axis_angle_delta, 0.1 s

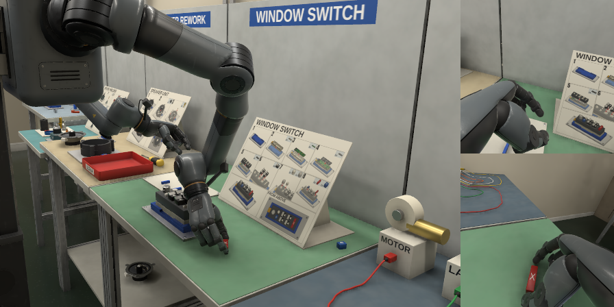R 382 -211 16, 39 -28 -88, -67 -74 -7, 34, tips 17 12 124, 27 81 125, 6 44 74, -13 40 67. L 462 151 172, 35 -61 -71, -87 -49 0, 12, tips 17 -27 123, 25 -66 125, 6 -44 75, -13 -41 66. Base. Camera -178 -1046 521, 55 79 -26, 82 -57 2

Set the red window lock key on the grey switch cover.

right position: 0.0 0.0 0.0; rotation: 0.99 -0.05 -0.10 0.1; gripper: 3.3; thumb: 0.0 0.2 0.0; index: 0.0 -0.3 0.0; middle: 0.0 0.0 0.0; ring: 0.0 0.0 0.0
left position: 0.0 0.0 0.0; gripper: 1.2; thumb: 0.0 0.0 0.0; index: 0.0 -0.1 0.0; middle: 0.0 0.0 0.0; ring: 0.0 0.0 -0.1
base: 0.0 0.0 0.0
